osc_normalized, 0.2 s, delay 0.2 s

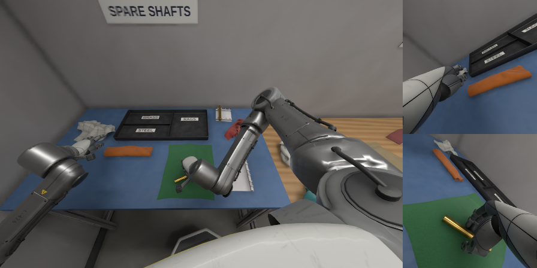R 416 -57 22, 0 0 -100, 99 15 0, 34, tips 14 25 134, 25 76 136, 7 76 135, -12 77 131. L 571 305 113, 9 0 -100, -100 1 -9, 38, tips 30 -104 102, 29 -155 105, 5 -162 115, -19 -156 105. Base. Head -18 48. Camera 130 -23 630, 63 -21 -75, -31 -95 0

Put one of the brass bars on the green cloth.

[0.004, -0.001, -0.004, 0.000, 0.000, 0.000, 0.35, 0.000, 0.000, 0.000, 0.000, 0.000, 0.000, 0.000, 0.000, 0.000, 0.000, 0.000, 0.000, 0.000, 0.000, 0.000, 0.000, 0.000, 0.000, 0.27, 0.000, 0.000, 0.000, 0.000, 0.000, 0.000, 0.000, 0.000, 0.000, 0.000, 0.000, 0.000, 0.000, 0.000, 0.000, 0.000, 0.000]
